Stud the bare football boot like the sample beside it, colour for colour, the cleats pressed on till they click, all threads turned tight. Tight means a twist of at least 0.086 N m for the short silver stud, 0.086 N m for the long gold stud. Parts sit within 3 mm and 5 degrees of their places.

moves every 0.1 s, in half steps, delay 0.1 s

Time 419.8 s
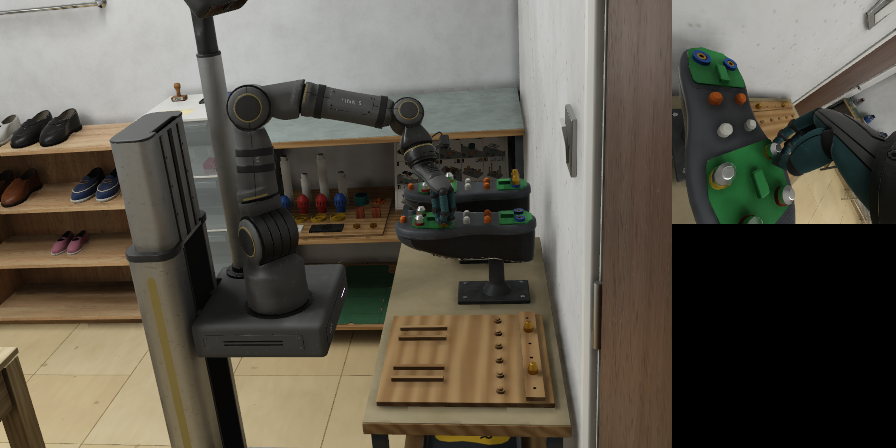C523 R536652610500600498535498407003t509531603i521551605m505543602e447593638

Rt513517493i497488495m500499499
R508500503503498499500t506508498i498495498m500499499
R511498502504496501500t499500500i500501500
R511498502504488501500t500499500m500501500
R509498501503478499500t501498500i501502500m500502500
R508498503502450501500t502498500i500502500m500504501
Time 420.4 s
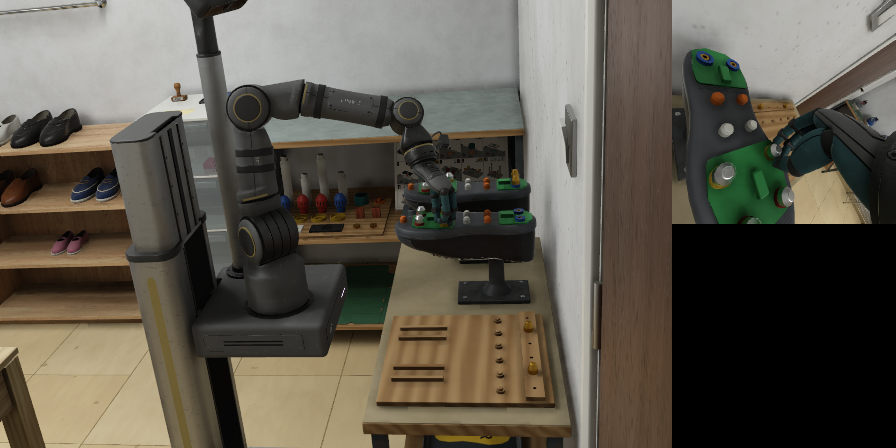C523 R536652610500600499541499409006t506529604i521552605m505543601e446593638

R507498504502418501500t503497500i500504500m500506501
R507496504502396501500t505493500i500505500m500513503
R507494504503386499500t505493501i500504500m501517504
R506496502503384499500t503495501i499502500m501518504
R503498499501384498500m501510502
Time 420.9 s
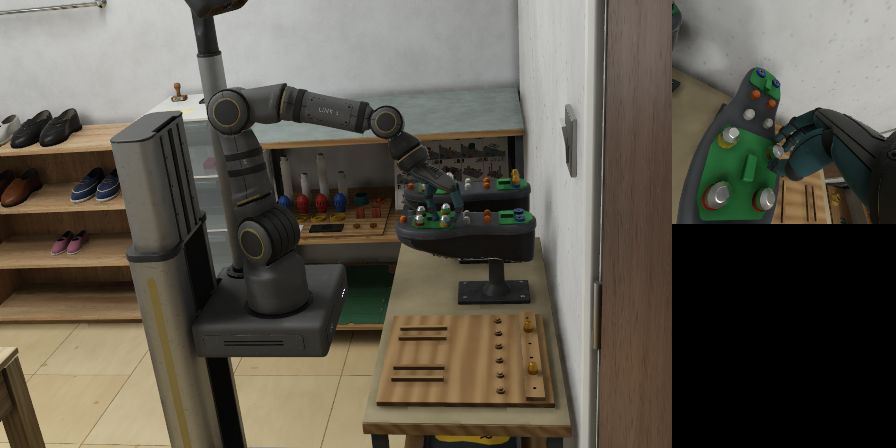C523 R537652611499600500592501461024t512521604i521558605m505558605e436594635

R501498498501386498500m500500501
R501498498501386498500t501500500m500496500
R502500497500384500500
R502502497500384500500
R502502497501384498500
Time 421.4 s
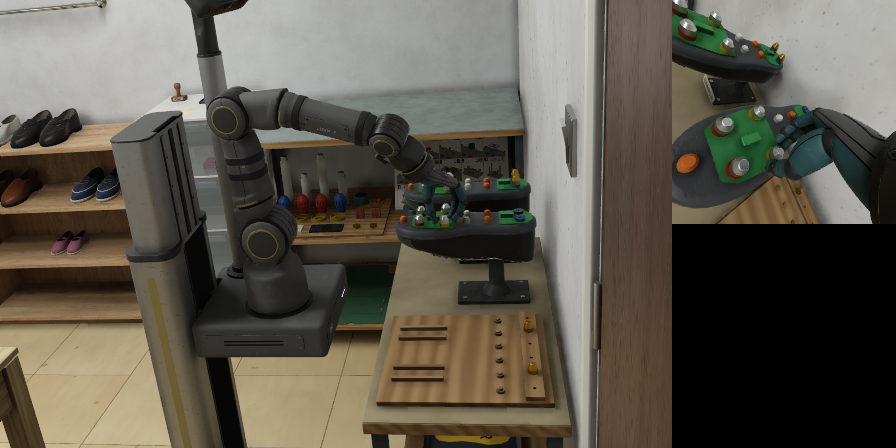C523 R537652611499600500588501547024t513521604i520558605m505558605e443592623

R501502498501384498500t500501500m500499500
R501500498501384498500t500505500i500496500m500495500
R501502498501386498500m500495500
R499502497500414500500i500495500m500495500
R499502497500454500500t500504500i500495500m500495500
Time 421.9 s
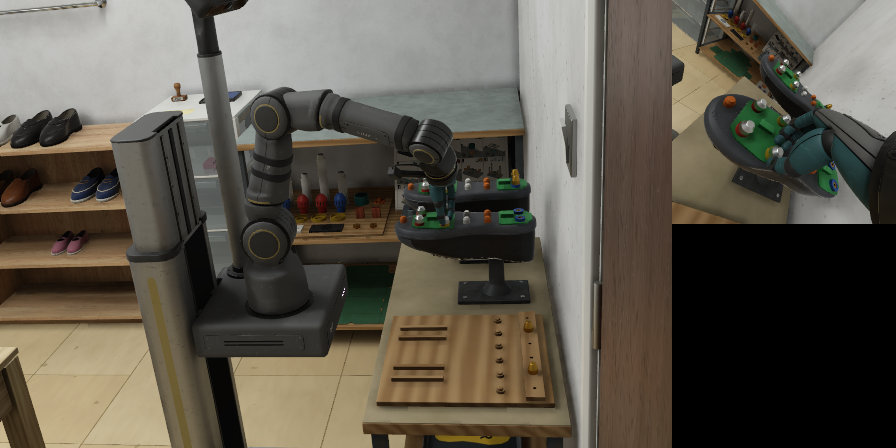C523 R537652610500600500523500597016t513525604i520554605m505554605e465594619

Rt500504500i500495500m500495500
R500500500500500500500t499500500i500495500m500499500
R500500500502518501500t500506498i500498499m500497498
R500500500500540500500t501514495i499495497m500493496
R498500499500558500500t503522491i498492496m500490495
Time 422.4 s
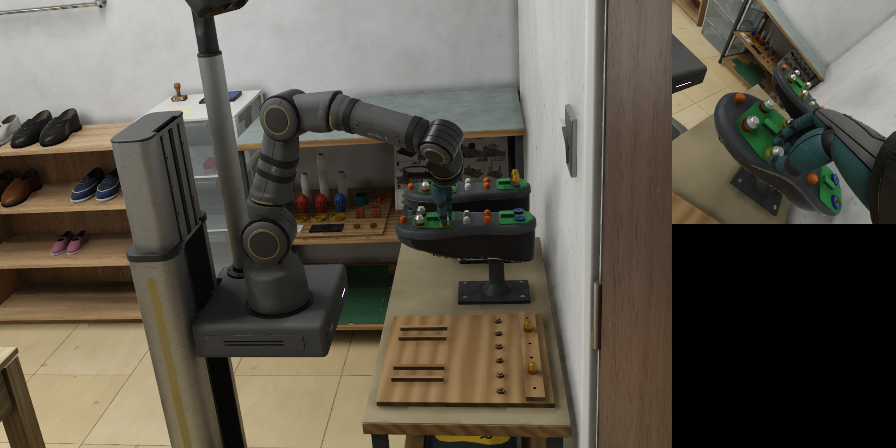C523 R537652610500600500526500597011t512527604i520551605m505551605e464594619

R500500500500566500500i498491497
R500500500500568500500
R500498500500568500500m499489495
R500500500500568500500
R502500501500568500500t507520493
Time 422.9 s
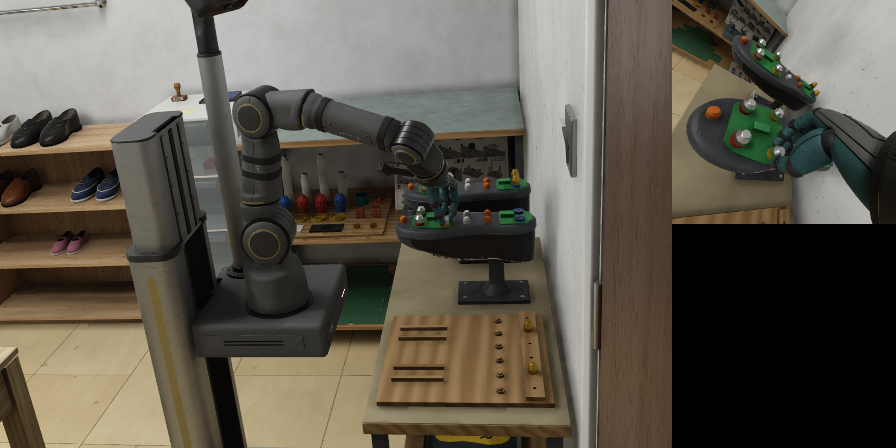C523 R537652610500600500567500574010t509528604i520550605m506552605e453592621

R503500499500570500500
R503500499500570500500t509520492
R503500499500570500500
R503500499500568500500t511520492
R501500498500570500500
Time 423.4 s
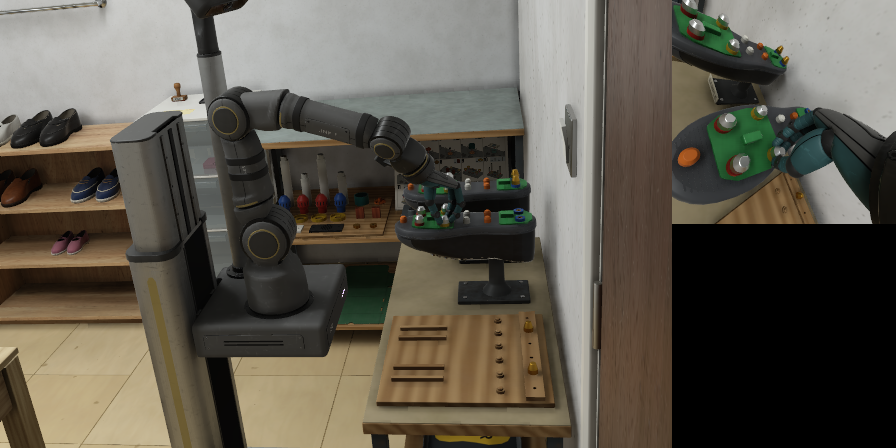C523 R537652611500600500597500525009t508528604i520549605m506552605e439592624

R502500497500568500500
R502498497500552500500
R502500497500530500500t513520492m498488494
hold
hold
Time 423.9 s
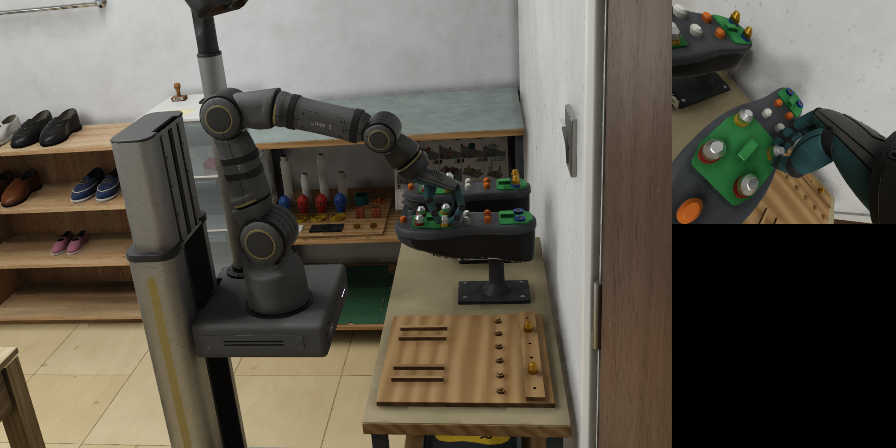C523 R537652611500600500600500491009t508528603i520550605m506551605e436593628

R503500499
hold
Rt502517494m500490496
R499498494500500500500t496502499i500498499m500496498
R497498493500496500500t494488504i501502501m500502501
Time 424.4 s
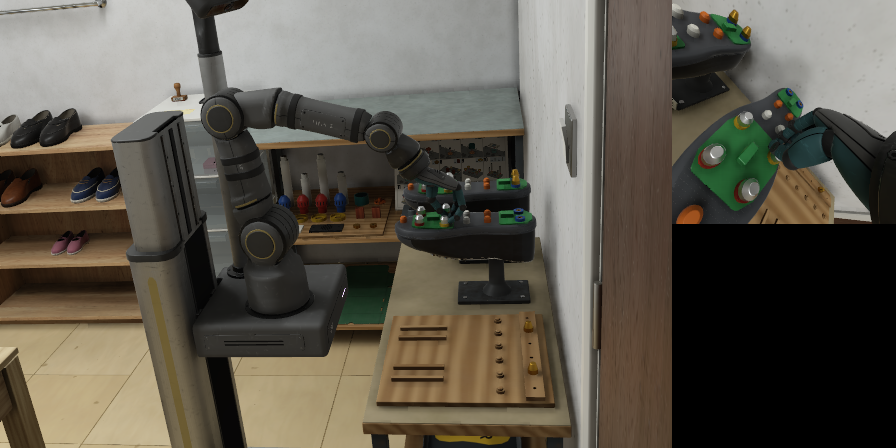C523 R537652611500600500600500491000t524541600i519547604m505549604e436593628

R497500493500488500500t494487504i501503500m500503500
R496500495500478500500t494487504i500503500m500504500
R496502495502452501500t494487504i500504500m500504500
R498500496502422501500t494488503i500505501m500505501
R501498496502398501500t493490502i500506501m500504501
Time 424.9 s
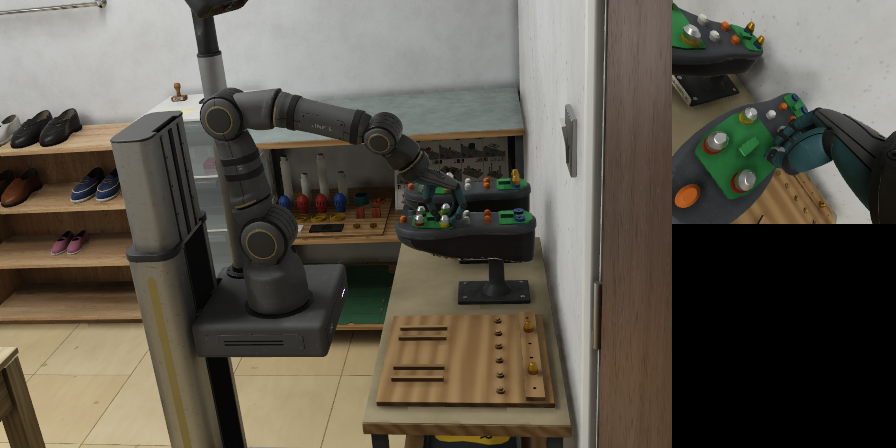C523 R537652611500600500598500517014t519527604i520553605m505555605e438593625

R501498498500390500500t494493501i500505501
R503498499501388498500t496497500i500503500m501502500
R503500499501388498500t497503500i500498500m501499500
R501500498501388498500t499507500i500494500m501495500
R501502498500390500500t499506500
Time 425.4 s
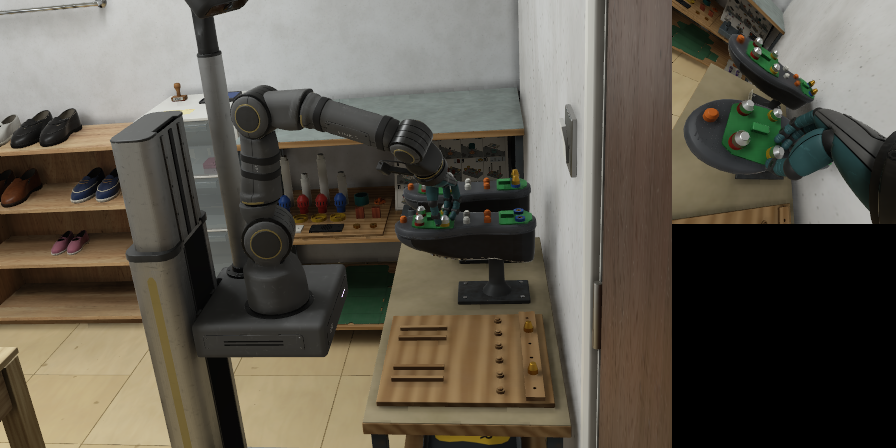C523 R537652610500600500551500586019t513523605i520555606m505556605e457593621

R501502498500416500500t500505500i500494500m500495500
Ri500494500m500494500
Rt499500500i500499500
Rt500504499i499497499m500499499
R499502497500518500500t501512496i498494497m499496497
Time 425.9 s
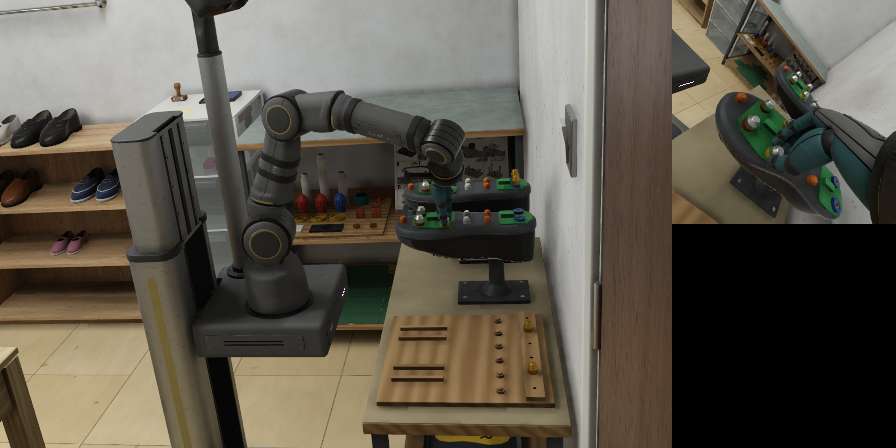C523 R537652611500600500516500599013t513525605i520551606m506551606e467595620

R499502497500542500500t501518494i498491497m499494496
R498500499500562500500
R500500500500572500500m500493497
R500500500500574500500t504516495i498491497m500492497
R503500499500574500500
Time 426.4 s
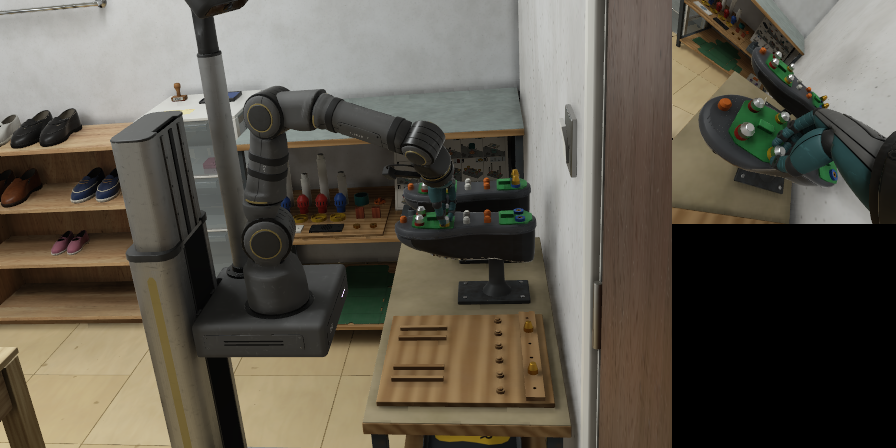C523 R537652611500600500557500582010t510528604i520549605m505551605e455592621

R503500499500574500500t506517494
R503500499500574500500t508518494m499490496
R503500499500574500500t510520492i498491496m499489495
R501500498500574500500t511521492i498490496e448504521
R501500498501556498500t512521492
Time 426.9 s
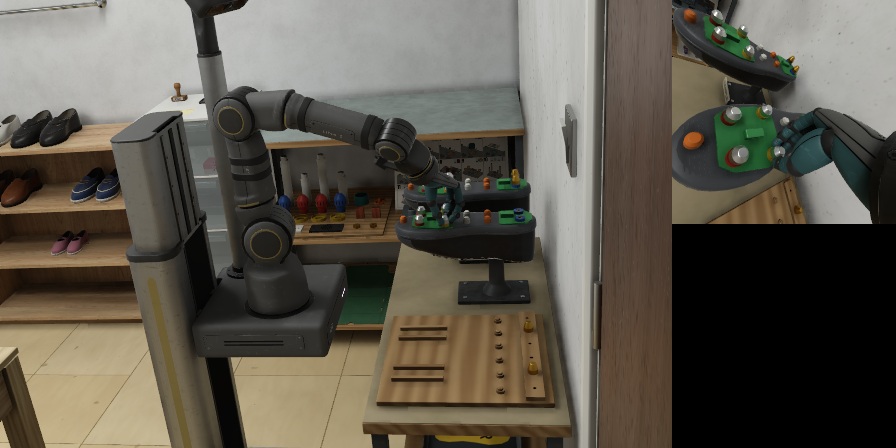C523 R537652611499600500592501539008t506529603i521549605m505550605e441592623

Rt513520492
R502498501500510500500i497489495
hold
Rt514520492
Rt514518493i497490496m500492496
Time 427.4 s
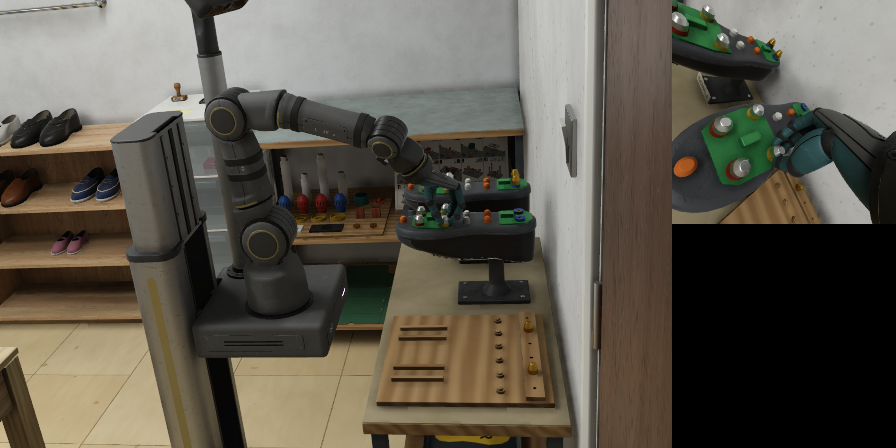C523 R537652610500600500597500526008t507529603i521549605m505550605e439593624

R500498500t506508498i498495499m500496499
R501498498500496500500t499500500i500501500m500501500
R501498498500488500500t500499500
R501500498500478500500t500498500i500501500m500502500
R500498500500452500500t501498500i500502500m500502500
R500498500500422500500t501497500i500504500m500504500
R501498498502400501500t503494500i499507499m500506499
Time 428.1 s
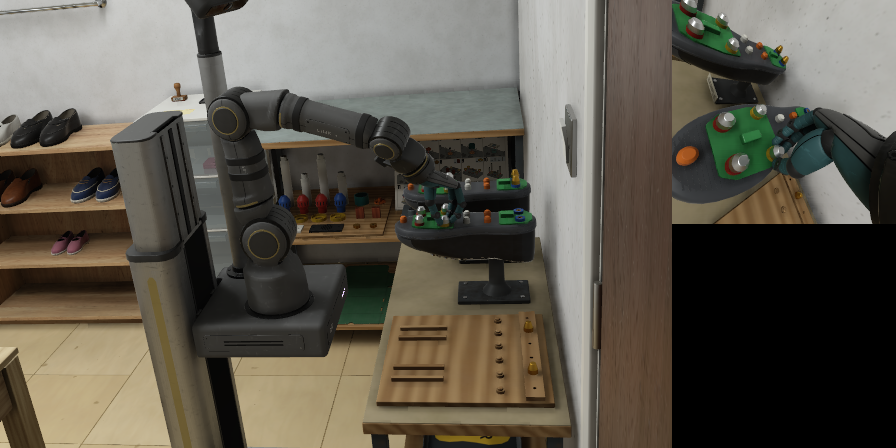C523 R537652611500600500590500545014t506526604i521552606m505553605e444592622

R501500498502392501500t506499501i499502500m501501500
R502500497500390500500t506505501i499495500m501496500
R501502498500392500500t504505500i499496500m501496500
R501502498500418500500t502506500i500495500m500495500
R501502498502456501500t501500500i500499500m500495500
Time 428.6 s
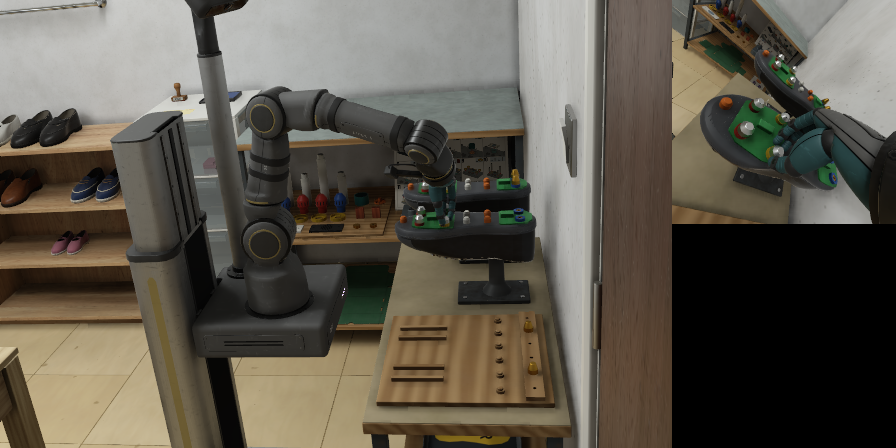C523 R537652610500600499535501594014t512526605i520552606m506553605e462594620

Rt500506498i499496499m500498499
Rt501514495i498493497m499495497
R498500499500516500500t501521492i498490496m499493496
R500500500500538500500t501518493
R500500500500556500500
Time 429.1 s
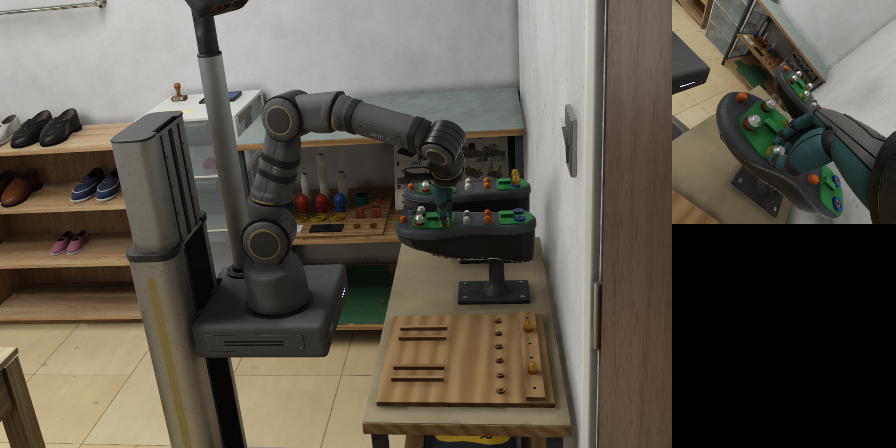C523 R537652610500600500519500598010t513528604i520551605m505551604e467595619

R500500500500564500500t502518493
R502500501500566500500
R502500501500566500500t505519493m500492496
R502498501500566500500t507519493
R503500499498566499500t508520492m500491496
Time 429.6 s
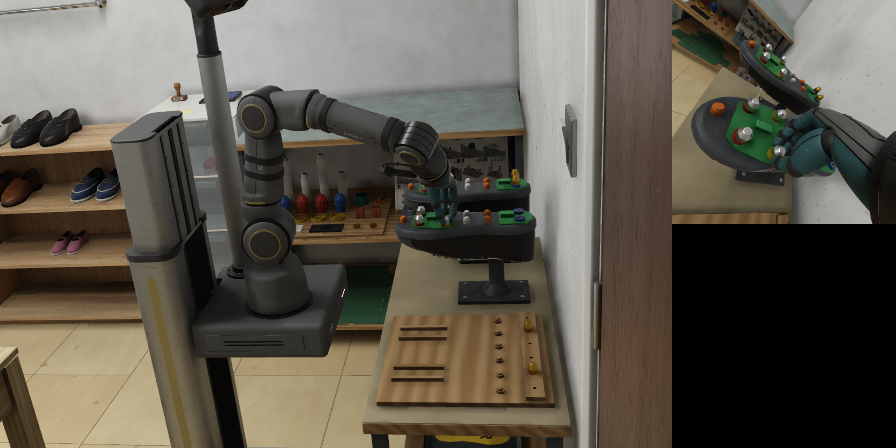C523 R537652610499600500565500576009t508529604i520549604m505552604e451592621

R503500499498566499500
R503498499500566500500t510520492
R502498501501550498500
R503498499501528498500
R502498501500510500500t513519493i498491497
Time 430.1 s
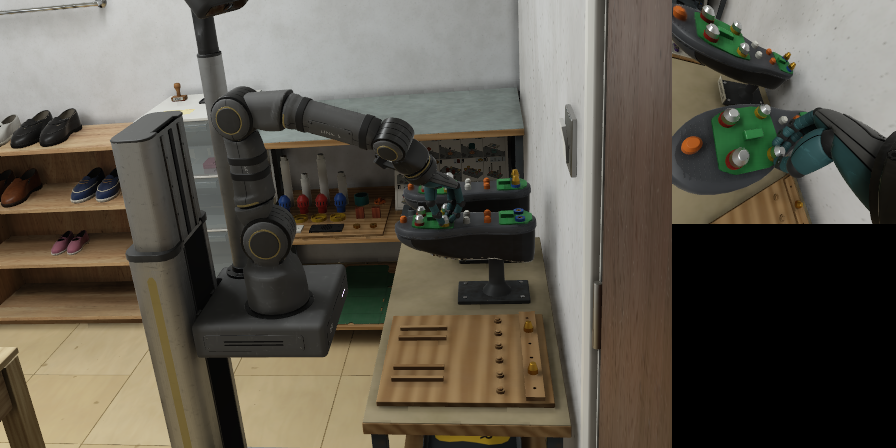C523 R537652610500600500592500539008t506530603i520550605m506551604e441592623

hold
hold
R500500500500500500500t514520493i497490496
hold
Rt515520492
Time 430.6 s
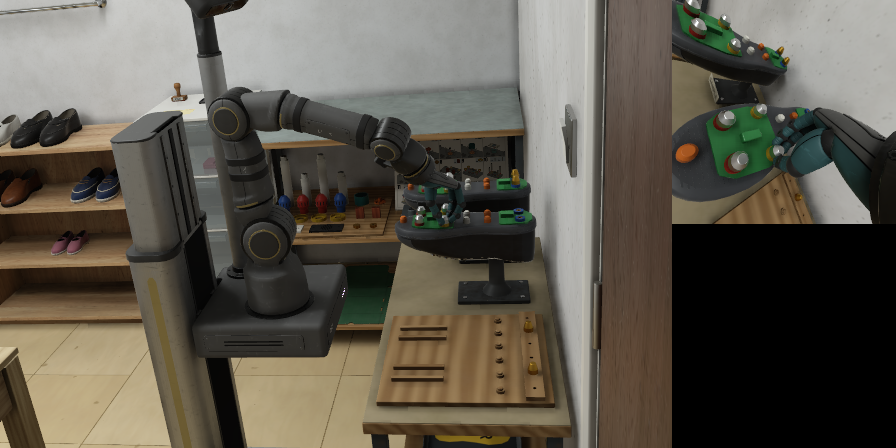C523 R537652610501600500593499536008t507530603i520550605m505550604e441592623

hold
hold
R500500500500500500500
Rt516520492i498488496
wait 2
R499500504i496486494m499495498
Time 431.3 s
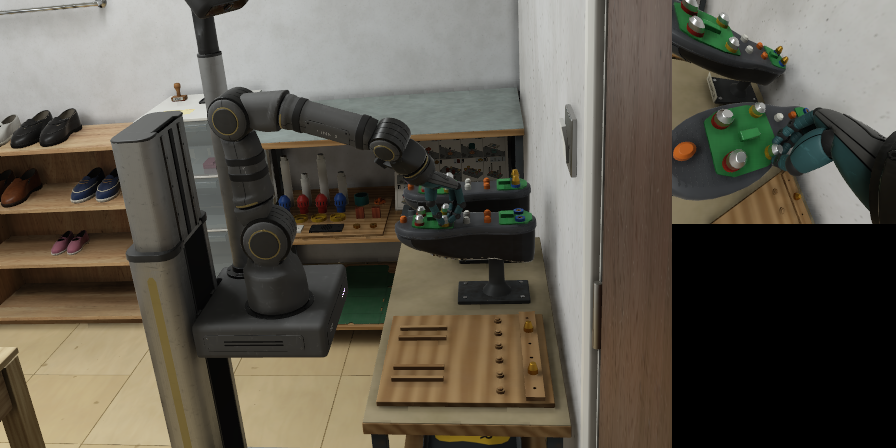C523 R537652609501600500593499536007t510530604i521552606m505547603e440592623

hold
Rt511516494i497488495m500498499
Rt505506499i500495499m501500500
R498500506501498503500t500499500i501500500m501501500
Ri501501500m500502500
R497500508t501498500i501502500m500503500
Rt501498500i501502500m500503500
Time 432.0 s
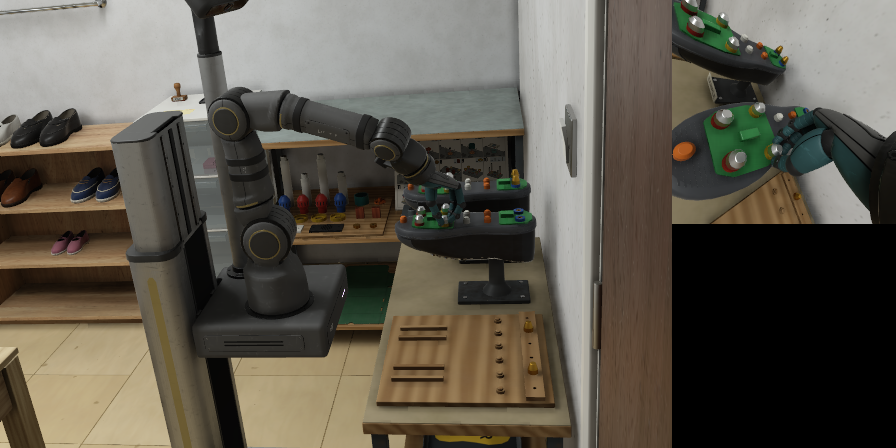C523 R537652610501600500593500536010t508528604i521553606m505548603e441592623

Rt502495500i500505500m500506501
Rt503493500i499505500m500509501
Rt504493500m500510502
Rt503497500m500505501
Ri499500500m500500501
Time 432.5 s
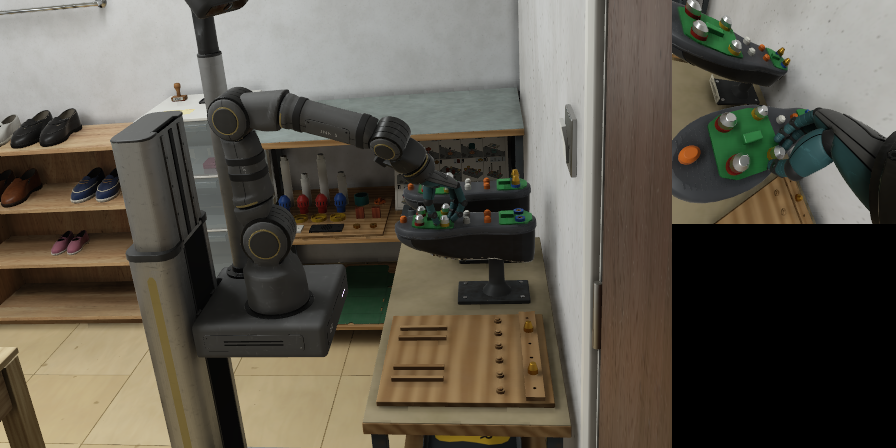C523 R537652611500600500593500537026t512520604i521558606m505559605e440592623

hold
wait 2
R501496498
R504482493
R510468488
R528464464
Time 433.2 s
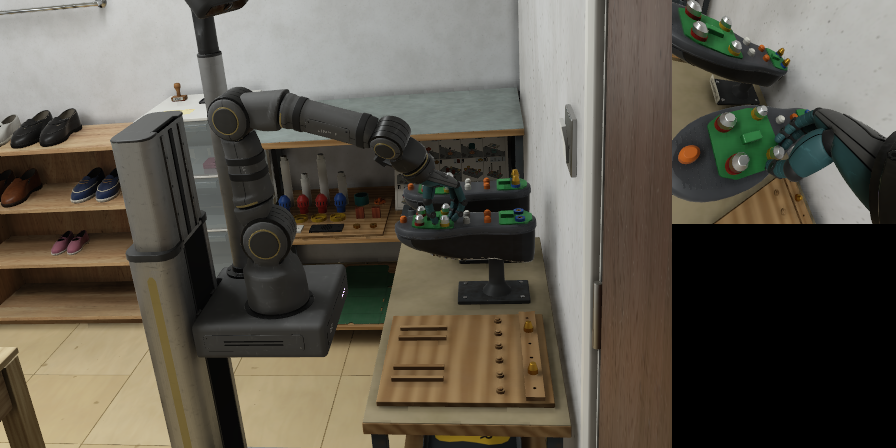C523 R537650610500600500593500537025t513520604i520558606m505558605e441592623

R545474439
R560502420
R564532413
R564556413500502500500
R563568414
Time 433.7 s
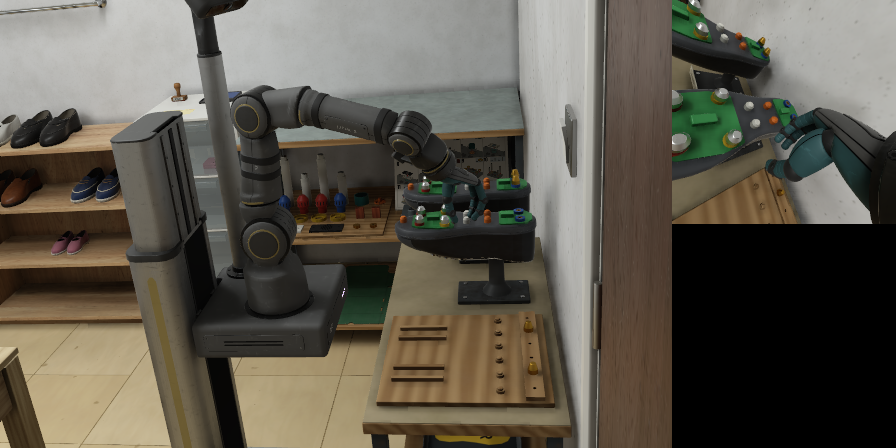C523 R548650596500600500593500537025t513520604i520558606m505558605e459593620

R561576418
R560580420
R557582423
R555582423
R547580435
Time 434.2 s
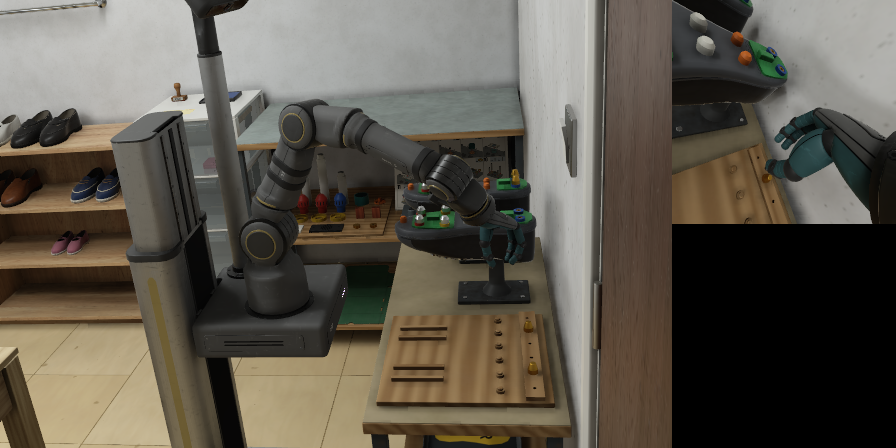C523 R562667578499600500593501536025t513520604i520558606m505558605e481603611

R538576449
R526562467
R512548482498502499500
R504528493
hold
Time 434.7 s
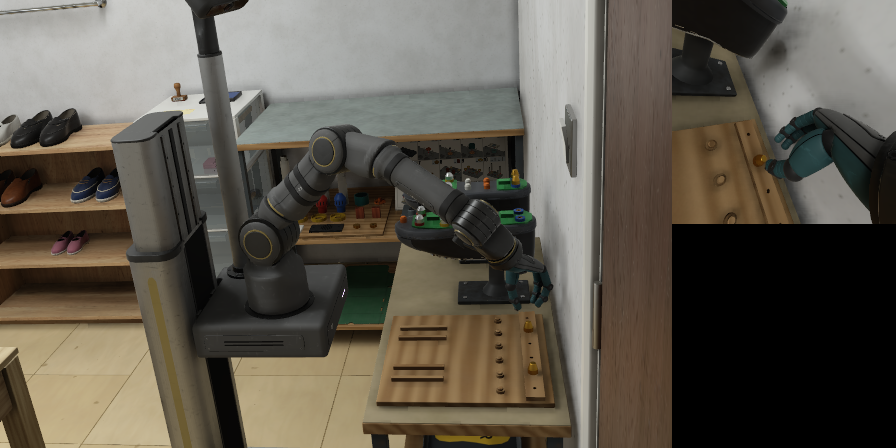C523 R568682568500600500593500536025t513520604i520558606m505558605e489610605

R500504500
hold
hold
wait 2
R500508500
R500518500
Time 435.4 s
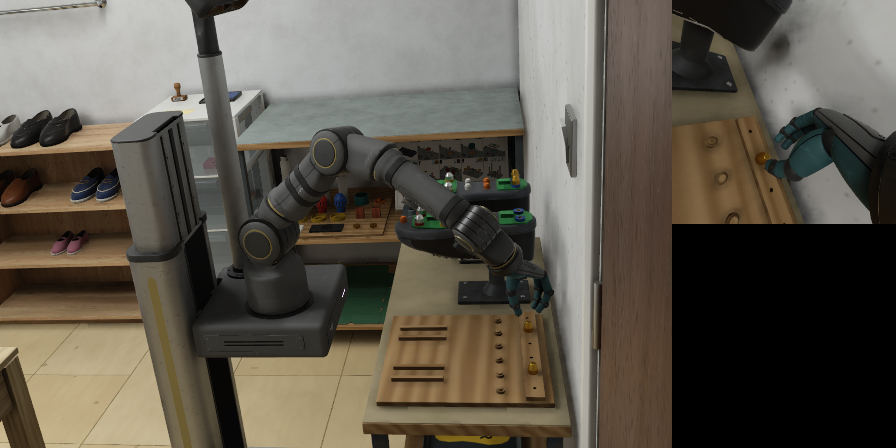C523 R568683568500600500593500535025t513520604i520558606m505558605e489611605

R500530500
R500534500
R500532500
R498528499
R498520499
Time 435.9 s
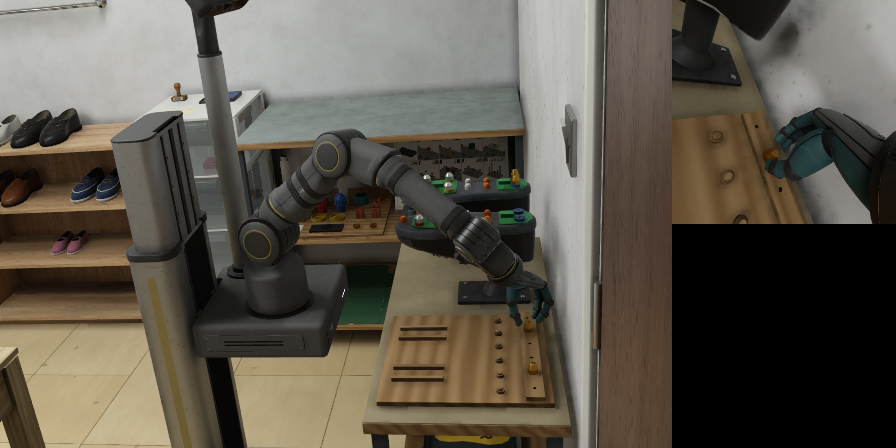C523 R568689568500600500594500535025t513520604i520558606m505558605e490612603

R500512500
hold
hold
hold
Rt500504501i500494500m500495500
hold
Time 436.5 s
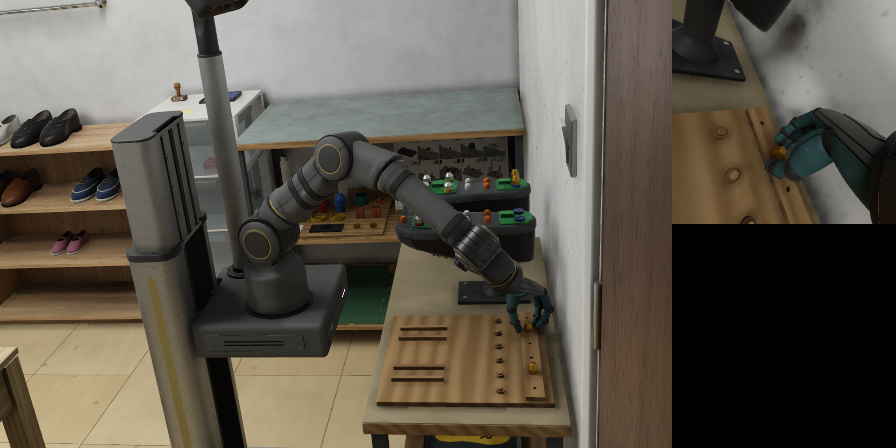C523 R568692568500600500593500535025t513520604i520558606m505558605e491613603

Rt500504500i500494500m500495500
Rt500506500i500494500m500495500
Rt500506500i500494500m500495500
Rt500505500i500494500m500495500
Rt500503499i500497499m500498499
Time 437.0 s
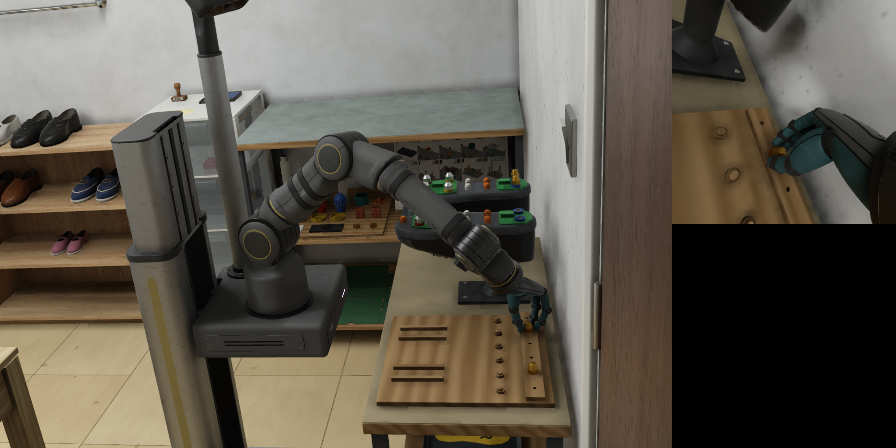C523 R568692568500600500593500535013t513525605i520550606m505551606e491613603

Rt501507497i499496498m500497498
Rt501511496i499495497m500496497
hold
Rt501511497i499494498m500495498
hold
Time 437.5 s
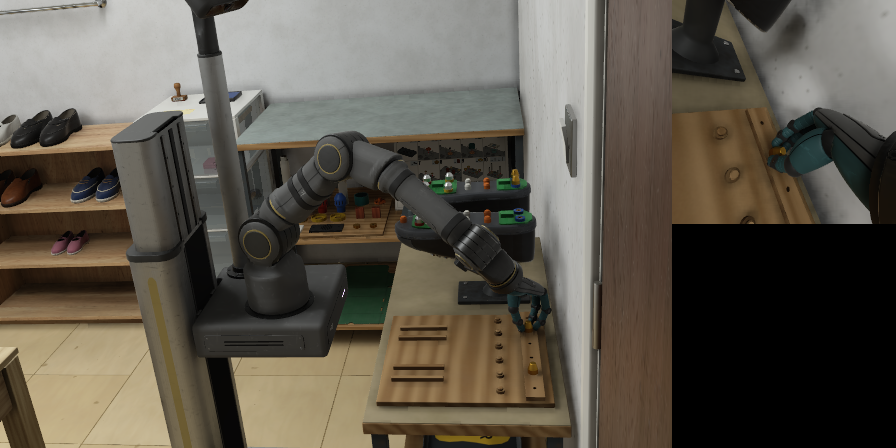C523 R568692568500600500594500535011t513526604i521549605m505551605e491613603

hold
hold
Rt500508498i498496499m500496499
hold
Rt501508498
hold
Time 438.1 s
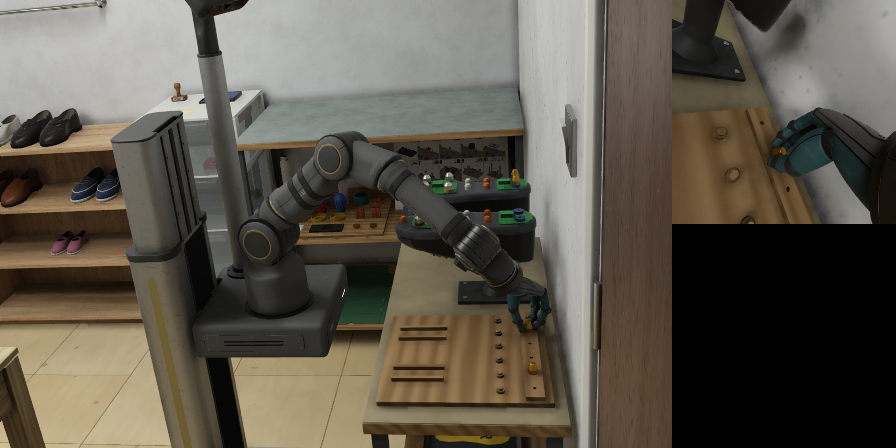C523 R568692568500600500593500535011t513526604i520549606m506551606e491613603

hold
R500492500
R500482500
R501464503500498500500
R501446510500494500500
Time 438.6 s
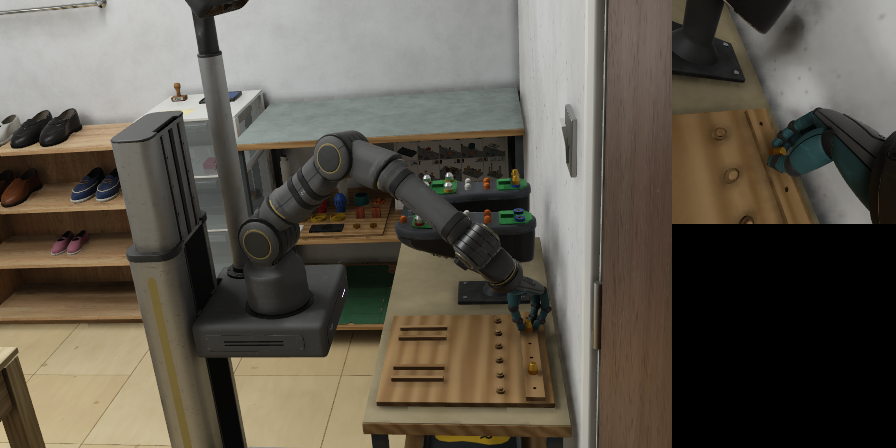C523 R568690568500600500593500536011t513526604i520549606m506551606e490612604

R504426527500482500500
R507408545500472500500
R508396560500462500500
R509392570502458501500
R510392573502456501500t501509498m500495498
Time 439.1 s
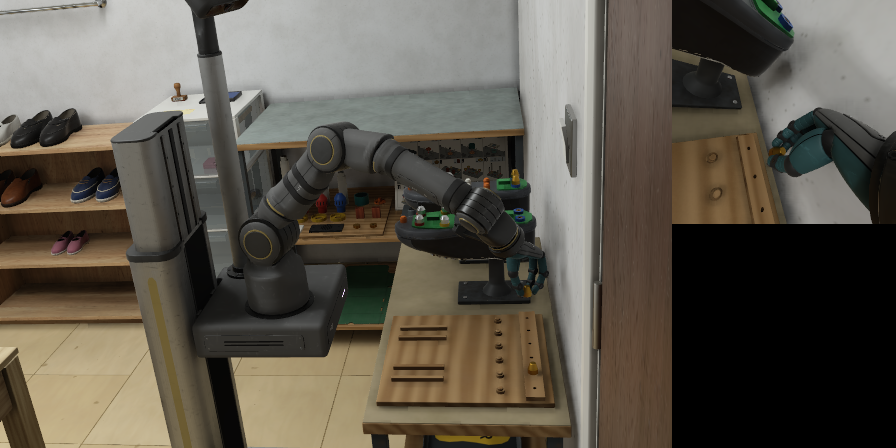C523 R569671577500600499585500552011t513526605i520549606m506551606e487608607

R510394576502454501500t501510497i499495498
R511398581500454500500t501511497i499494498m499494497
R513404587500456500500
R513418597502456501500
R515438605502456501500m500495498
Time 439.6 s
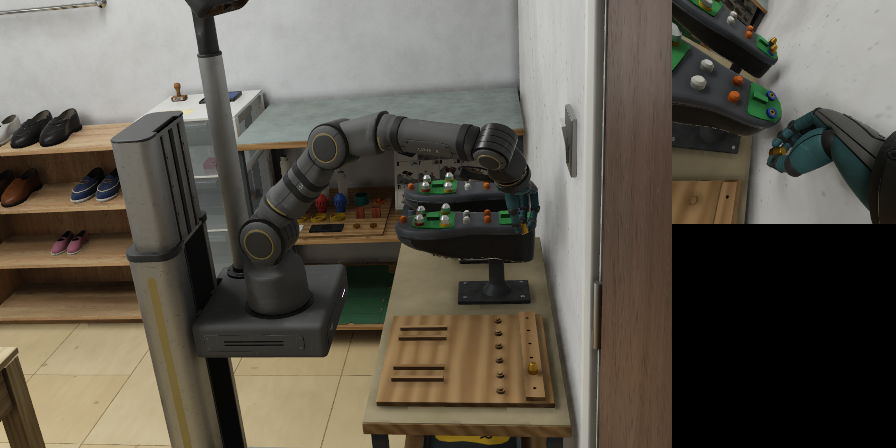C523 R572648595500600499562501578011t513526605i520549606m505550605e490609609

R514474607502462501500
R513504597501470498500t500509498i499495499m500496499
R508524568501482498500t500508498i499496499
R506530538
R503522514
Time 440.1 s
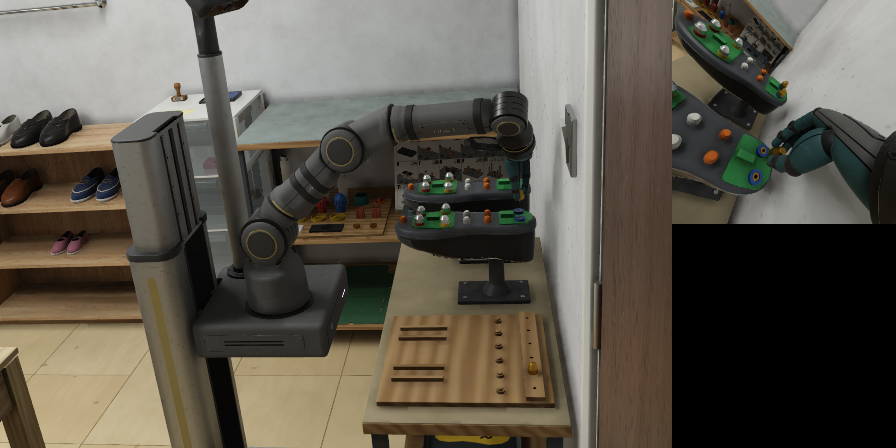C523 R575645616500600500541500591011t513526605i520549606m505551606e493611614

R501512503
hold
hold
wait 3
R498504499e502500508
R496508499
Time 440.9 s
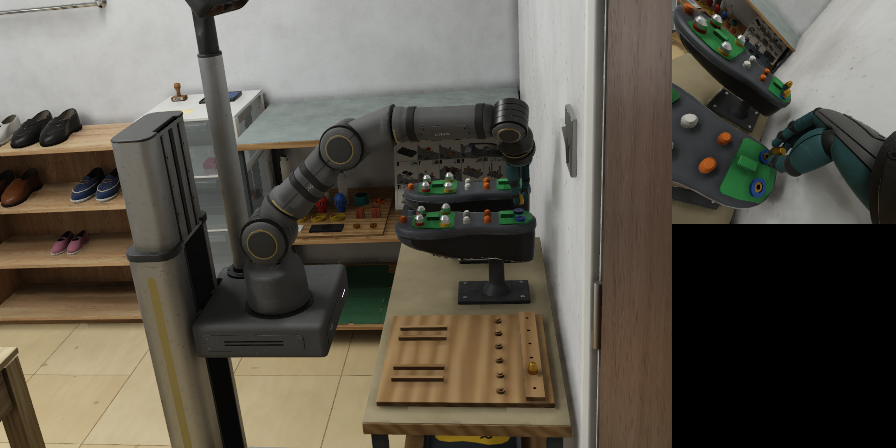C523 R575648617500600500541500591011t513526605i520549606m505551606e492611614

R496510499
R497510498
R498508499
R500506500
R503504502
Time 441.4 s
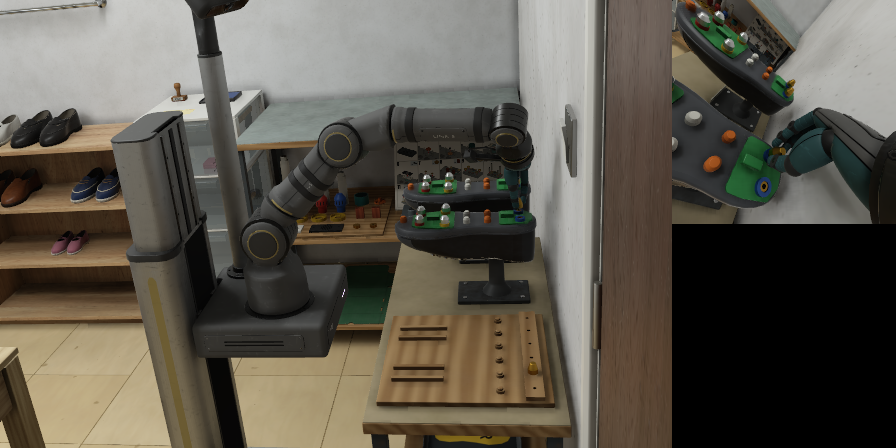C523 R574650617500600500541500591011t513526605i520549606m505551606e492610615

R503504502
R502504501
R501504498
Rt500509498m500496498
R499502497t500508498
